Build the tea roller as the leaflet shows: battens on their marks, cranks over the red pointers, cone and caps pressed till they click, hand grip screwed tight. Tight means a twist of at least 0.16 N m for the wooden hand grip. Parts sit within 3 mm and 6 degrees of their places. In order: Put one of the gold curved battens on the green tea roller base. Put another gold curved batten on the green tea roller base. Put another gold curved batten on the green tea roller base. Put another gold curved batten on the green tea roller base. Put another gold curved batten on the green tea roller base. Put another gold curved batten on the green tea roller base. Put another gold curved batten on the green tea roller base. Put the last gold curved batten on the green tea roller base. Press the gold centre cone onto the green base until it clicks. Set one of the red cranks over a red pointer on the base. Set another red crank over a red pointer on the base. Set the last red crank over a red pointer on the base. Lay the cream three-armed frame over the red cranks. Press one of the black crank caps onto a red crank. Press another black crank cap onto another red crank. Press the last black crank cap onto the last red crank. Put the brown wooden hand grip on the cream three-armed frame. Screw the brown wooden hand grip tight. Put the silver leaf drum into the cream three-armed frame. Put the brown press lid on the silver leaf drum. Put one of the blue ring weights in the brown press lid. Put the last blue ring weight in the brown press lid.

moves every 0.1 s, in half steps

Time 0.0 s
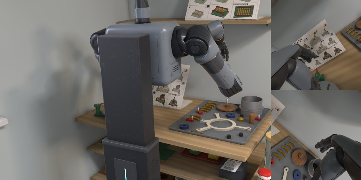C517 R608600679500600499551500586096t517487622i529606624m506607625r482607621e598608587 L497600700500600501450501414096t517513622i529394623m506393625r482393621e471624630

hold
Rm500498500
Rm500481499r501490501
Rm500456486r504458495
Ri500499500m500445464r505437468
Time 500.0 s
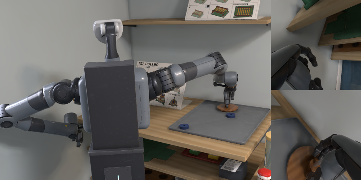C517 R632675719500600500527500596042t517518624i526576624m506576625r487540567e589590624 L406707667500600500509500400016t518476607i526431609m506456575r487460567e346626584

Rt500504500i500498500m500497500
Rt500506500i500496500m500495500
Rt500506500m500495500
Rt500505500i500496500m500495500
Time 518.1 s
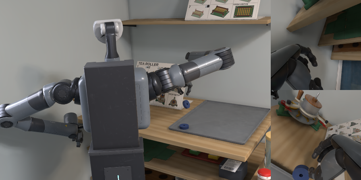C517 R562648705500600499419501559019t518532621i525567623m506568623r486542557e594581606 L406707667500600500509500400016t518476607i526431609m506456575r487460567e346626584

R404468522500482500500t500510497i499493499m500493499
R405468524500482500500t500507498i499494499m500494499
R403468525501480502500t498493503i500501502m500500502r500498510
R403468525501480502500t498492504i500502502m500500502
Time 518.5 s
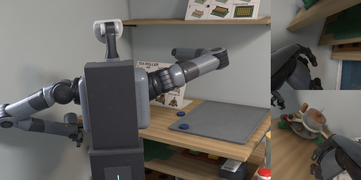C517 R541641710500600500411500546013t518535621i525564624m506564623r487541561e591583616 L406707667500600500509500400016t518476607i526431609m506456575r487460567e346626584

R405468524500480500500t499494503i500500501m500499502e472498559
R405470524500480500500t500501501i500496500m500497501
R403470525500480500500t500504500m500496500
R403470525500480500500t500504500i500497500m500495500
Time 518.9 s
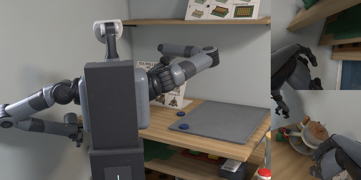C517 R519634715501600499405501532011t517534623i525561624m506561624r487540566e584584630 L406707667500600500509500400016t518476607i526431609m506456575r487460567e346626584

R403470525501480502500t500504500i500496500m500495500
R401472526501480502500t500503500m500495500e444498562
R401474526500480500500t500503500i500496500m500495500e435496562
R401476526502482499500t500503500i500496500m500495500e430498561
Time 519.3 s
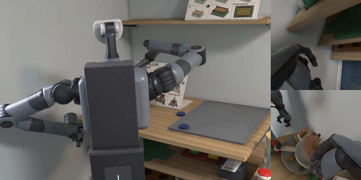C517 R497628721500600499402501517002t517537623i524557624m506555625r487540566e571584644 L406707667500600500509500400016t518476607i526431609m506456575r487460567e346626584

R401478526503482501500t500503500i500496500m500496500e426500554
R405480524501480502500t500504500i500496500m500497500e418498551
R413486522501482502500m500499500
R424494519503486501500t500506498i500497499m500496498r500500499
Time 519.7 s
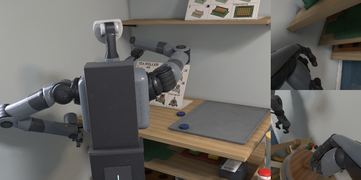C517 R477625726500600499400500504000t517541624i524554625m506552625r487540566e554584655 L406707667500600500509500400016t518476607i526431609m506456575r487460567e346626584

R446504514502492499500t501513495i499493497m500493496r500500497
R466508508500496500500t502517493i499491496m500491495
R486508503r500500497
Rm500493497r500500497
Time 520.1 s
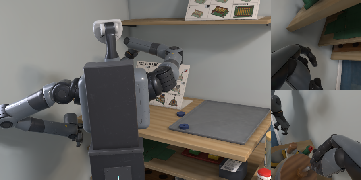C517 R471626728500600499400500501000t517543622i524552624m506549623r487540563e545585659 L406707667500600500509500400016t518476607i526431609m506456575r487460567e346626584

Rr500500497
R500500500r500500497
R500498500r500500497
R510492497500502500500
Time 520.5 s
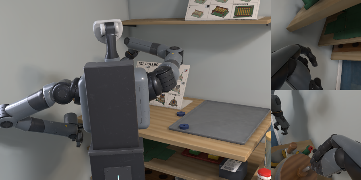C517 R471626728500600499400500501000t517543622i524552624m506549624r487541559e545585659 L406707667500600500509500400016t518476607i526431609m506456575r487460567e346626584

R524488494500508500500t502514494i499493497m500495496r500501498
R545494491500522500500t501503498i500503500m500505500r500500501
R565508487500536500500t500480502i502519502m500522503r500499505e579484462
R579520482500546500500t500466502i503529501m500533502r500499508
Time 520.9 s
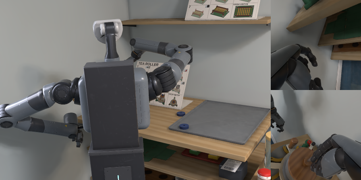C517 R482626726500600500402500521011t517535623i525563625m506561625r487540561e557583654 L406707667500600500509500400016t518476607i526431609m506456575r487460567e346626584

R584528479500552500500t500464501i503530500m500533500
R586534479501556502500m500520499
R584536479500558500500t500490499m500509499
R582538480500556500500r500500501
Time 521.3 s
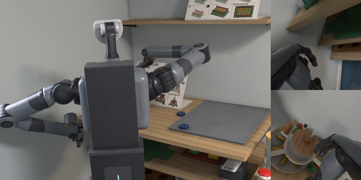C517 R501633722500600501420500560065t517506623i527587625m506588625r487540566e575581640 L406707667500600500509500400016t518476607i526431609m506456575r487460567e346626584

R580540481500556500500
R580542481498558501500e541492443
R580542481498558501500
R580542481499558498500
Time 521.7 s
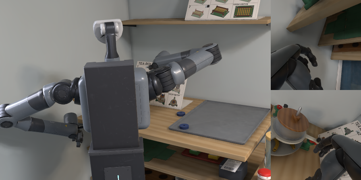C517 R519642718499600500453499588066t517506623i527588625m506588625r487540567e585579627 L406707667500600500509500400016t518476607i526431609m506456575r487460567e346626584

R581546483499558498500
R581548483500558500500
R581550483500558500500
R579552484498556501500
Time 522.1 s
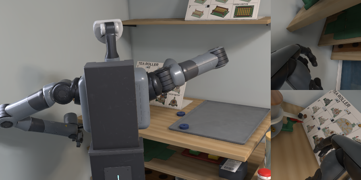C517 R537653714499600501495499600066t517506623i527588625m506588625r487540567e590582618 L406707667500600500509500400016t518476607i526431609m506456575r487460567e346626584

R581552483497556499500
R581556483499558498500
R579560482499556498500
R569558485500548500500
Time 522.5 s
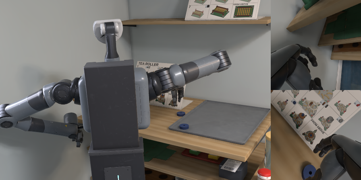C517 R555666710499600500537500593066t517506623i527588625m506588625r487540567e593586614 L406707667500600500509500400016t518476607i526431609m506456575r487460567e346626584

R557554489500536500500e501510502
R537546492499522498500
R521532496499512498500
R508518498
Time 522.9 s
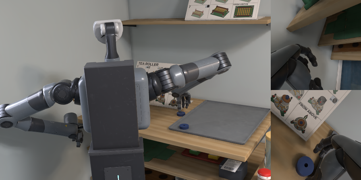C517 R562675709500600500550500586066t517506623i527588625m506588625r487540567e593589615 L406707667500600500509500400016t518476607i526431609m506456575r487460567e346626584

R502506499
hold
hold
R494504505
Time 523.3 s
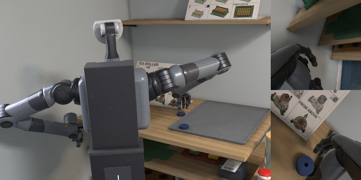C517 R562675709500600500550500586066t517506623i527588625m506588625r487540567e593589615 L406707667500600500509500400016t518476607i526431609m506456575r487460567e346626584

R487510509
R487518509
R489522505
R495522503
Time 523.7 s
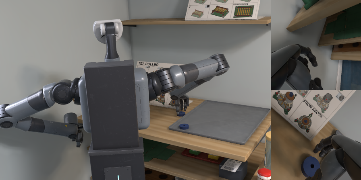C517 R559679711500600500550500586066t517506623i527588625m506588625r487540567e591591619 L406707667500600500509500400016t518476607i526431609m506456575r487460567e346626584

R498520501
R502518499
R500512500
R500506500
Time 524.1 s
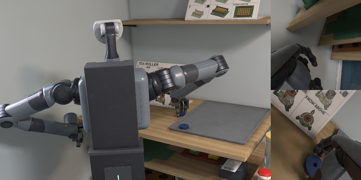C517 R559682711500600500550500586066t517506623i527588625m506588624r487540567e591593620 L406707667500600500509500400016t518476607i526431609m506456575r487460567e346626584

hold
hold
R500500500t500506500i499495500m500495500
R500498500
Rt500506500i500495500m500495500
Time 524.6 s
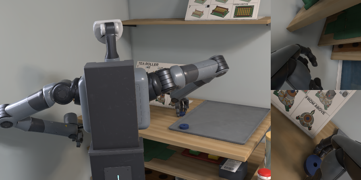C517 R559682711500600500550500586059t517509623i527584625m506585624r487540567e591593620 L406707667500600500509500400016t518476607i526431609m506456575r487460567e346626584

R500498500t500505500i500495500m500495500
Rt500504500i500495500m500495500
Rt500504500i500495500m500495500
Rt500504500i500495500m500495500
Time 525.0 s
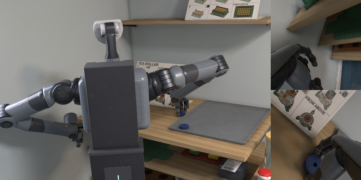C517 R559682711500600500550500586048t517514623i526578625m506579624r487540567e591593620 L406707667500600500509500400016t518476607i526431609m506456575r487460567e346626584

Rt500504500i500495500m500495500
Rt500499500i500499500m500499500
Rt500507499i500498499m500498499r500500499
R499498498t501515498i500495499m500495498r500500497
R499490498t501519497i499492499m500492498
R498478501r500500497
